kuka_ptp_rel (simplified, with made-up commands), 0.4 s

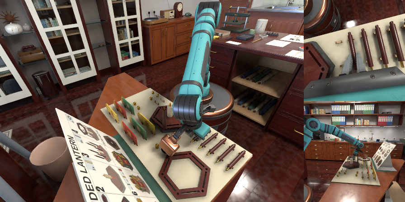R joints -21 27 89 13 85 30, 743 315 28, -42 9 -91, 22 98 0, 13. Base. Camera 1198 474 546, -59 -55 -58, -65 76 -5

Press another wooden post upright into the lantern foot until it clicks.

PTP_REL {A1 -0.78, A2 -3.35, A3 -1.50, A4 -3.67, A5 0.23, A6 -1.89}
GRIP(0.0)
